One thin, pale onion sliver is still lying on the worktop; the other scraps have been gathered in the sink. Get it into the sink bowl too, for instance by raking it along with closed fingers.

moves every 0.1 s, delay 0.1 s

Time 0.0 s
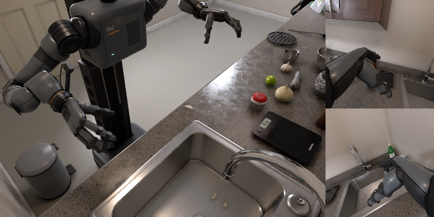C544 R462619352585552508516488402096t517487622i529606624m506607625r482607621e357643419 L555599448515559421407535508096t517513622i529394623m506393625r482393621e531576576

hold
Rm500498500
Rm500481499r501490501
Rm500456486r504458495
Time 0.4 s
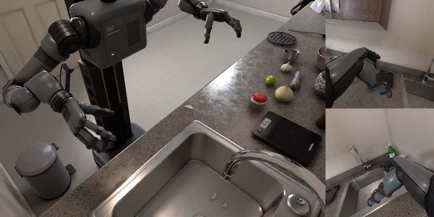C544 R462619352585552508516488402096t517487622i529606624m506602625r482605621e357643419 L555599448515559421407535508096t517513622i529394623m506393625r482393621e531576576

Ri500499500m500444464r505437468
Rm500457457r504447448
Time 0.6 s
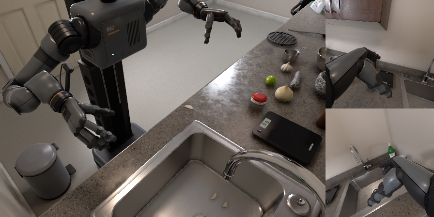C544 R462619352585552508516488402081t517487622i529606624m506563611r486565615e357643419 L555599448515559421407535508096t517513622i529394623m506393625r482393621e531576576

Rm500481468r501475453
Rm500495486
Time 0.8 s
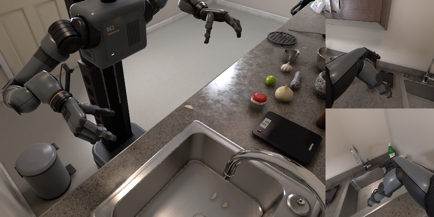C544 R462619352585552508516488402071t517487622i529605624m506545583r487540575e357643419 L555599448515559421407535508096t517513622i529394623m506393625r482393621e531576576

Rm500498494
Ri500499501m500500495r500500497
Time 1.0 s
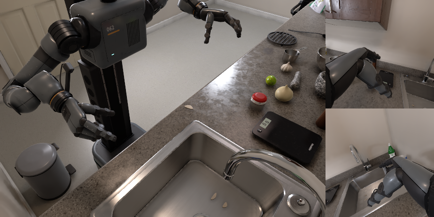C544 R462619352585552508516488402071t517487622i529605624m506544579r487540568e357643419 L555599448515559421407535508096t517513622i529394623m506393625r482393621e531576576

R506502503503500502500t500506502i499489502m500500496 L500499500
R515507508507501505500t500511502i498483500 L501497501
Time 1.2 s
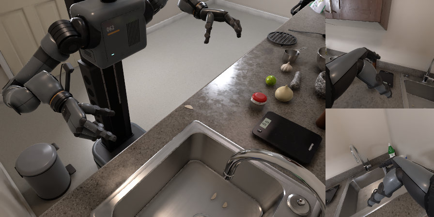C544 R463620352585552509516490402069t517488622i529602625m506544575r487540567e357642418 L555599448515559421407535508096t517513622i529394623m506393625r482393621e531576576

R523511513510502508500t500512502i499486499 L502493502
R529514518511503510500t500511500i499490493 L502489502
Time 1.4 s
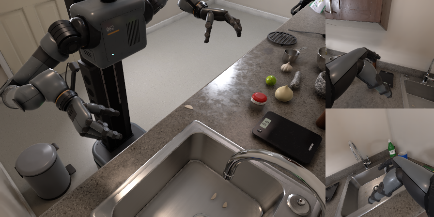C544 R468622355582556511515499401053t517497624i527589624m506544575r487540567e357639413 L556597449515559421407535508096t517513622i529394623m506393625r482393621e531576577

R531517523512503512500t500510494i499490486 L503485503
R533519527512503512500t500509491i499489486e518480460 L504482504
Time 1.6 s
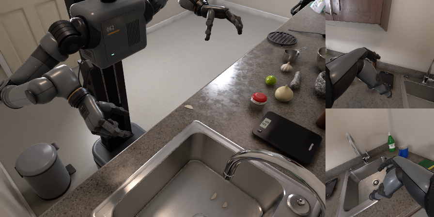C544 R475626360577562515512509401043t517503623i527583618m506544575r487540567e359634405 L556594449515559421407535508096t517513622i529394623m506393625r482393621e531577578

R532519530511503512500t500511485i499490491e525482460 L504479505
R531519532510503511500t500511488i500495497e528483462 L504477505
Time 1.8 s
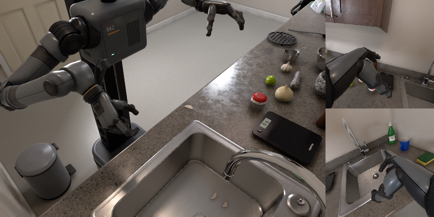C544 R482631367572567519509518402033t517510615i527576610m506544575r487540567e365631396 L557590450515559421407535508096t517513622i529394623m506393625r482393621e530578579

R528520533508503511500t500511492i500496499e533485465 L505476505
R526520534507503512500t500501501i500497499e540491467 L504475505
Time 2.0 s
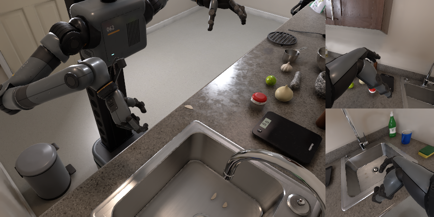C544 R488635374567571522505525403025t517517608i526573609m506544575r487540567e372627388 L558584451515559421407535508096t517513622i529394623m506393625r482393621e530578579

R525519534506503511500t501507498i499488496m500500498r500501498e545497472 L504477505
R525518535506504511500t500503499i500499500m500500501r500501500e552505477 L504479504
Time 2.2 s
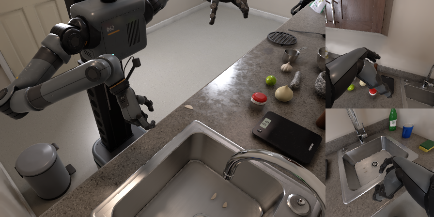C544 R494640382561576523500530404022t517518610i526569608m506544574r487540566e381627382 L559579452515559421407535508096t517513622i529394623m506393625r482393621e529578579

R524518535504504511500t501507497i500496499m500500499r500500499e557510483 L504482504
R523518536503504510500t499501500i500505502m500500501r500500501e556505487 L503485503
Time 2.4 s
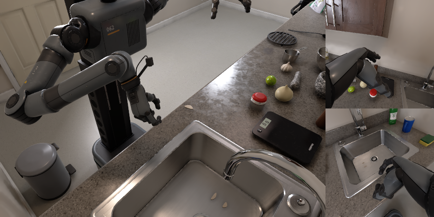C544 R499644389556580524494532406017t518522607i526568608m506544575r487541566e394629378 L560575453515559421407535508096t517513622i529394623m506393625r482393621e529578579

R522519537502505510500e556491486 L502488502
R521518536500506510500r500500501e557482487 L501492501
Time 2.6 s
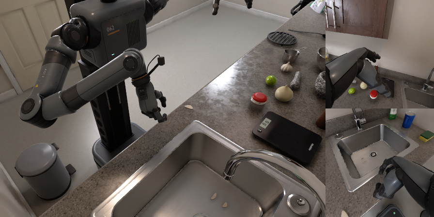C544 R504648398550583523488533407017t517523608i526570608m506544575r487540566e406627375 L560572453515559421407535508096t517513622i529394623m506393625r482393621e529578579

R520518536499506509500t500499500e558481492 L501496501
R519517536498507509500e561482499
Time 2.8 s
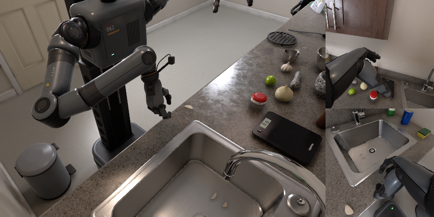C544 R508652405546587520481531407018t517522608i526571609m506544575r487540566e419623373 L560571454515559421407535508096t517513622i529394623m506393625r482393621e530578579

R518517536497508509500e562484506
R518517536496508508500e560485512
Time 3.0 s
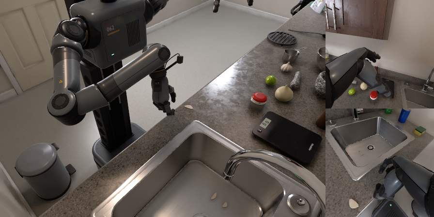C544 R512656413541590515473527408018t517522608i526571609m506544575r487540567e433620374 L560571454515559421407535508096t517513622i529394623m506393625r482393621e529578579

R516517536496509508500e559485519
R514515535495510508500e557480523
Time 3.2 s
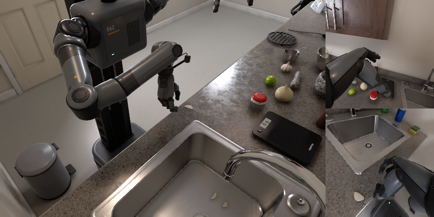C544 R515660421536593509465522409018t517522608i526571609m506544575r487540567e446616378 L560571454515559421407535508096t517513622i529394623m506393625r482393621e529578579

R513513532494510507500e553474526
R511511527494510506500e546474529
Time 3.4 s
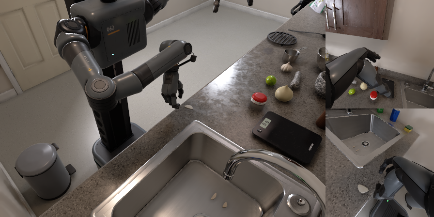C544 R518663428531595502457516411018t517522608i526571609m506544575r487540567e458611384 L560572454515559421407535508096t517513622i529394623m506393625r482393621e530578579

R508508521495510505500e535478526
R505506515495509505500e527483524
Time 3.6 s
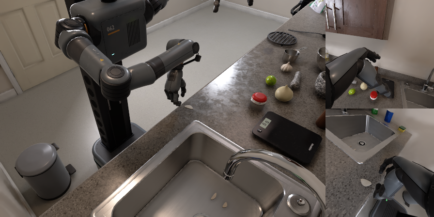C544 R520665432528596495450510414018t517522608i526571609m506544575r487540567e466606390 L561572454515559421407535508096t517513622i529394623m506393625r482393621e529578579

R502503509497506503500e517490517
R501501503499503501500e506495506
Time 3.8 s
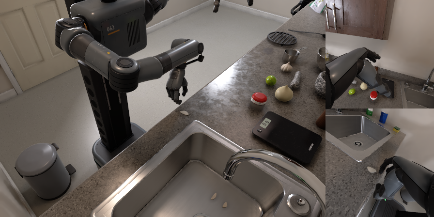C544 R521666434525596490445506417018t517522608i526571609m506544575r487540567e470603394 L561572454515559421407535508096t517513622i529394623m506393625r482393621e529578579

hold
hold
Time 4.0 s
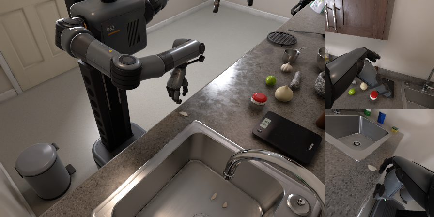C544 R521666434524597490444505417018t517522608i526571609m506544575r487540567e471603395 L560571454515559421407535508096t517513622i529394623m506393625r482393621e529578579

R499500499
R501500490500502500500e497492495
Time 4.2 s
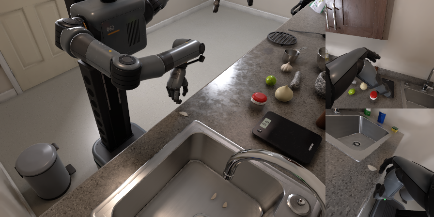C544 R521666434524597490444506417018t517522608i526571609m506544575r487540567e470603395 L560571454515559421407535508096t517513622i529394623m506393625r482393621e529578579

R503501478500505500500e494486491
R504502470500507500500e493481490
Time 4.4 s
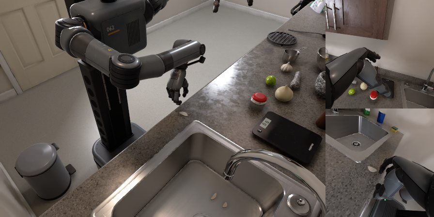C544 R521666430524596489441506419018t517522608i526571609m506544575r487540567e469600393 L560571454515559421407535508096t517513622i529394623m506393625r482393621e529578579

R504505470500508500500e495480492
R503512478500507500500e500486499
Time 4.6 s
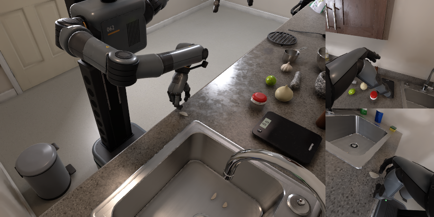C544 R522668423523596488437506423018t517522608i526571609m506544575r487540567e468596391 L560571454515559421407535508096t517513622i529394623m506393625r482393621e529578579

R502518488500505500500e503494503
R501518496500503500500e505499505
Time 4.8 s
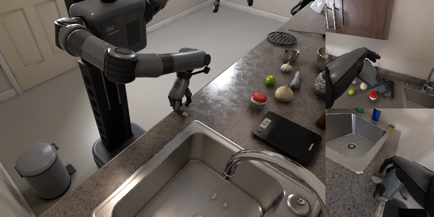C544 R522672420523596487434506426018t517522608i526571609m506544575r487540567e469594392 L560571454515559421407535508096t517513622i529394623m506393625r482393621e529578579

R500514499e504500504
R500508500
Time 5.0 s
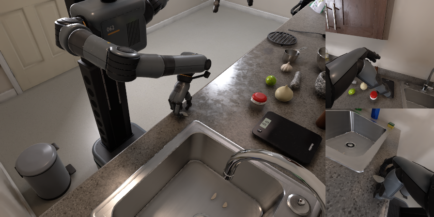C544 R523675419523596486433505426018t517522608i526571609m506544575r487540567e470594393 L561571454515559421407535508096t517513622i529394623m506393625r482393621e529578579

hold
hold
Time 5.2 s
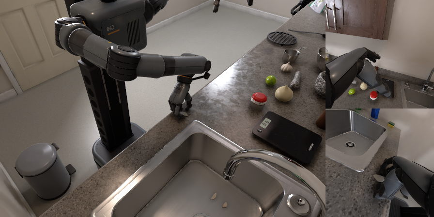C544 R523675419523596486433506426018t517522607i526570608m506544575r487540567e470594393 L560571454515559421407535508096t517513622i529394623m506393625r482393621e529578579

Rt500503500i500498501
Rt500505500i500496501
hold
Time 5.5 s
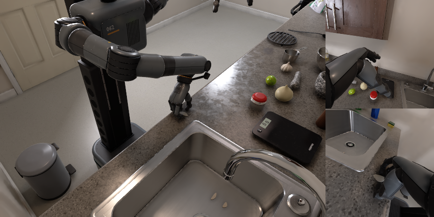C544 R523675419523596486433505426017t517523607i526570608m506544575r487540567e470594393 L560571454515559421407535508096t517513622i529394623m506393625r482393621e529578579

R500502500i500496501
Ri500496500
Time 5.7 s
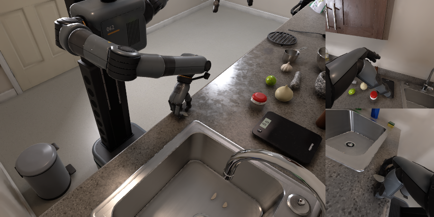C544 R523675419523596486433505426012t517526607i526567608m506544575r487540567e470594393 L560571454515559421407535508096t517513622i529394623m506393625r482393621e529578579

Rt500501500i500496500
Rt500502500i500496500
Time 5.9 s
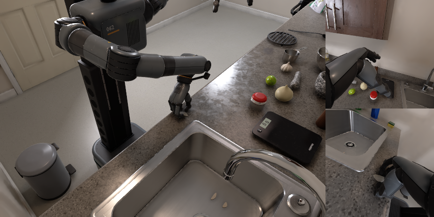C544 R523675419523596486433505426010t518527607i526564608m506544575r487540567e470594393 L560571454515559421407535508096t517513622i529394623m506393625r482393621e529578579

Rt500503501i500496501
Ri500496501
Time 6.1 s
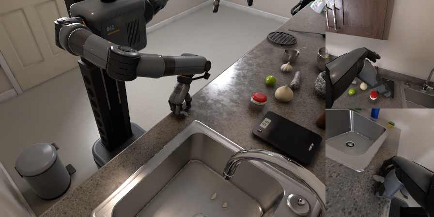C544 R523675419523596486433506426008t518528607i525562608m506544575r487540567e470594393 L560571454515559421407535508096t517513622i529394623m506393625r482393621e529578579

Rt500499500i500500501
Rt500502499i500498499m500500498r500500498
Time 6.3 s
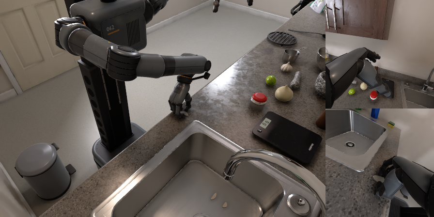C544 R523675419523596486433506426008t518528608i525561609m506544575r487540566e470594393 L560571454515559421407535508096t517513622i529394623m506393625r482393621e529578579

Ri500498498m500500497r500500497
R500501500t500504499i500497499
R500497500m500500497r500500497
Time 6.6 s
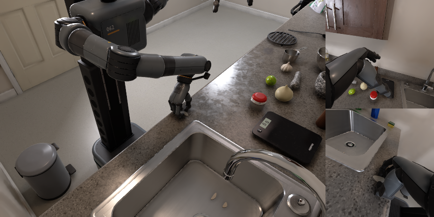C544 R523675419523596486433506426007t518529607i525561608m506544573r487540564e470594393 L560571454515559421407535508096t517513622i529394623m506393625r482393621e529578579

R500493500m500500497r500500497e500488501
R500488501m500500497e502483503
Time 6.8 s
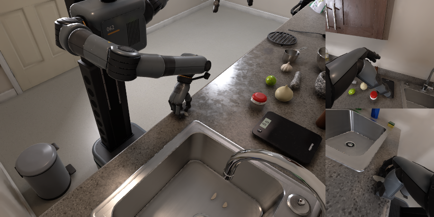C544 R523674419523596487433506426007t517529607i525561609m506544571r487540563e470592393 L560572454515559421407535508096t517513622i529394623m506393625r482393621e530578579

R500485501i500498499m500500497r500501498e500485501 Le502502500
R499481500e498487499
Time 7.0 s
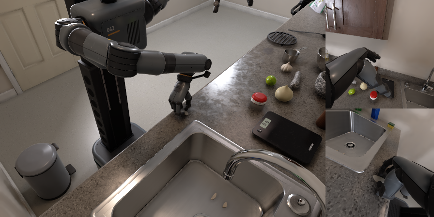C544 R523671420523596487433506426006t517529607i525561609m506544569r487541561e470588394 L561571454515559421407535508096t517513622i529394623m506393625r482393621e530578579

R499481500t501502499m500500499e497485499
R500487500e499488501
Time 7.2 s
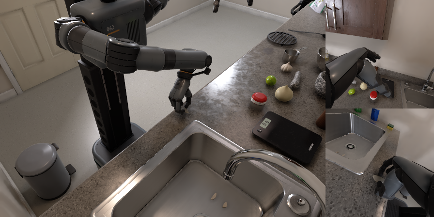C544 R523667420523596487433506426006t517529607i525561609m506544568r487541560e469585393 L560571454515559421407535508096t517513622i529394623m506393625r482393621e530578579

Re500495501
hold
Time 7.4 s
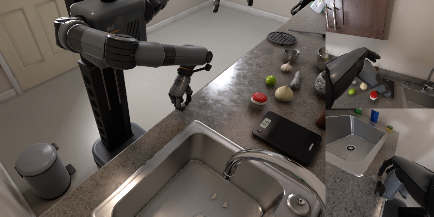C544 R522665420523596487433506426006t518529607i525561609m506544568r487541560e469584394 L560571454515559421407535508096t517513622i529394623m506393625r482393621e530579579

hold
R498498489501501498500
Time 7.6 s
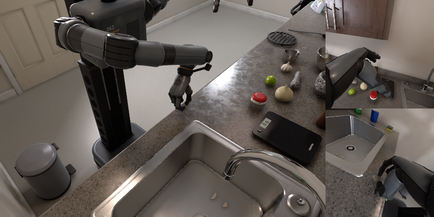C544 R523665420523596487433506426006t518529607i525561609m506544568r487541560e469584394 L560571454515559421407535508096t517513622i529394623m506393625r482393621e530578579

R497496477502503496500
R501496468503504494500
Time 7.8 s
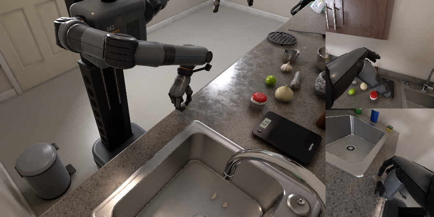C544 R522664416524596487432508427007t518529607i525561609m506544568r487541560e466583390 L561572454515559421407535508096t517513622i529394623m506393625r482393621e530578579

R508499463503504493500
R513503458503504493500
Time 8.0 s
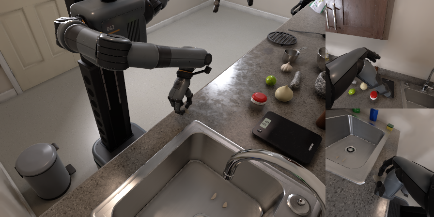C544 R523664409529595489430513430007t518529607i525561609m506544568r487541560e462582386 L560571454515559421407535508096t517513622i529394623m506393625r482393621e530578579

R517507456502504493500
R518511455501504493500
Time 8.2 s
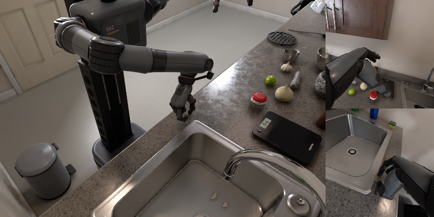C544 R527665400533594490429518432007t518529607i525561609m506544568r487541560e458583383 L560571454515559421407535508096t517513622i529394623m506393625r482393621e530578579

R517514455501504493500
R515517457500504493500
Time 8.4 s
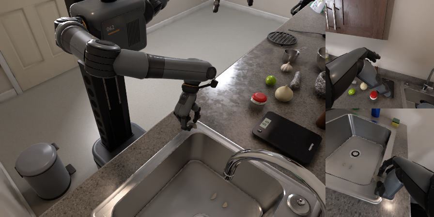C544 R531667390538592489428522434007t518529607i525561609m506544568r487541560e457586382 L560571454515559421407535508096t517513622i529394623m506393625r482393621e530578579

R514520457499503493500t500503500i500497499m500500501r500500501
R513522458498503493500r500499500
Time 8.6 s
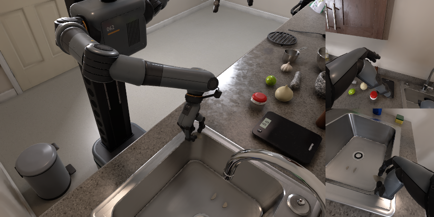C544 R534671380542590488427526437007t518529607i525561609m506544568r487541560e456589381 L560571454515559421407535508096t517513622i529394623m506393625r482393621e530578579

R512525459497503493500t500504499i500496498m500500499r500500499
R510528461496502494500
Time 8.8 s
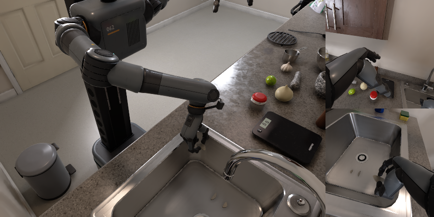C544 R537676371546588486427528438006t517529608i525561609m506544569r487541561e456593381 L560571454515559421407535508096t517513622i529394623m506393625r482393621e530578579

R508530461496502494500i500496498m500500498r500501498
R507531462496502493500m500501498
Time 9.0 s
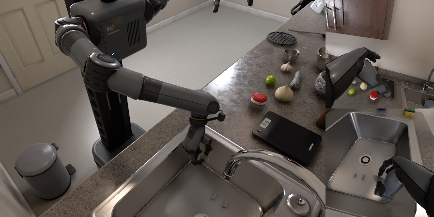C544 R539682362549585483427529438006t517529608i525560609m506544567r487541560e457597381 L560571454515559421407535508096t517513622i529394623m506393625r482393621e530578579

R505533463496502493500
R504534466496502495500
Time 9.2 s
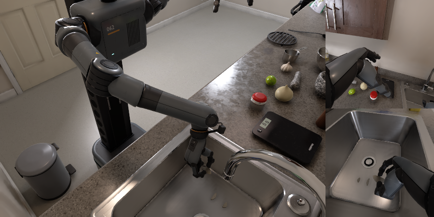C544 R541689353553582480428531438006t517529608i525560609m506544566r487542559e457603382 L560571454515559421407535508096t517513622i529394623m506393625r482393621e530578579

R502534469497501496500
R501530473
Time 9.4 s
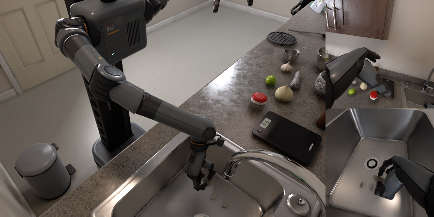C544 R541696345555580477428532439007t517529608i525560609m506545566r487542559e459609385 L560571454515559421407535508096t517513622i529394623m506393625r482393621e530578579

R500526477
R500521483
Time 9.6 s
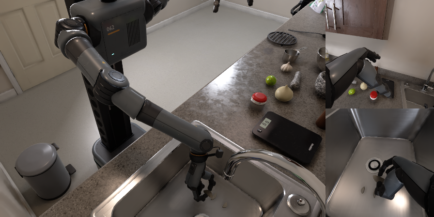C544 R541703339556579476428532438007t517529608i525560609m506545566r487542558e460615388 L560571454515559421407535508096t517513622i529394623m506393625r482393621e530578579

R500517488
R500509494
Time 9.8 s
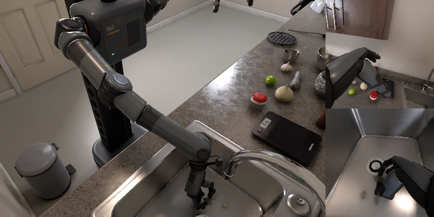C544 R541707336556579477428533438007t517529608i525560609m506545566r487542558e462619391 L560571454515559421407535508096t517513622i529394623m506393625r482393621e530578579

hold
Rt501503499i500497499m500499501
